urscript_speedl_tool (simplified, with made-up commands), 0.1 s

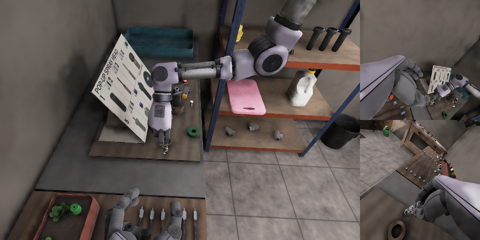R -28 596 472, 0 100 0, -4 0 -100, 16, tips 15 31 124, 22 60 125, 5 63 125, -11 40 60, -27 38 55. L -29 333 128, 19 42 89, 98 0 -21, 52, tips 15 -14 125, 23 -80 126, 5 -81 125, -11 -40 66, -27 -37 60. Base. Camera 1563, 3 73 68, 100 -4 0

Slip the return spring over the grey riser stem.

right: speedl(in_tool([0.010, -0.052, -0.146, 0.00, 0.00, 0.00]), a=5)
right: rq_move(253)
right: set_thumb([0.000, 0.000, 0.000])
right: set_index([0.000, 0.000, 0.000])
right: set_middle([0.000, 0.000, 0.000])
right: set_ring([0.000, 0.010, -0.010])
right: set_little([0.000, 0.010, -0.011])
left: speedl(in_tool([0.000, 0.000, 0.000, 0.00, 0.00, 0.00]), a=5)
left: rq_move(117)
left: set_thumb([0.000, 0.000, 0.000])
left: set_index([0.000, 0.000, 0.000])
left: set_middle([0.000, 0.000, 0.000])
left: set_ring([0.000, 0.000, 0.000])
left: set_little([0.000, 0.000, 0.000])
set_base([0.000, 0.000, 0.00])
